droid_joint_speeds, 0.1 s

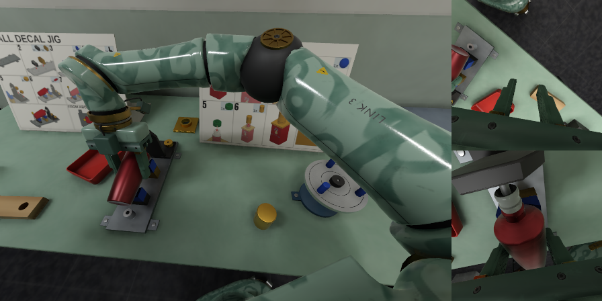R joints 116 -10 -101 63 -87 100 60, 474 127 882, -31 11 -94, -37 -93 1, 54. L joints 146 73 -106 127 157 -126 104, 399 319 985, 0 0 -100, -8 100 0, 34. Torso joints 183. Base. Camera 213 -23 1209, 61 -19 -77, -31 -95 0

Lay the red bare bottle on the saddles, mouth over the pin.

[-0.01, 0.02, -0.01, -0.02, 0.00, 0.01, -0.04, 0.60, 0.00, 0.00, 0.00, 0.00, 0.00, 0.00, 0.00, 0.69, 0.000, 0.000, 0.000, 0.00]
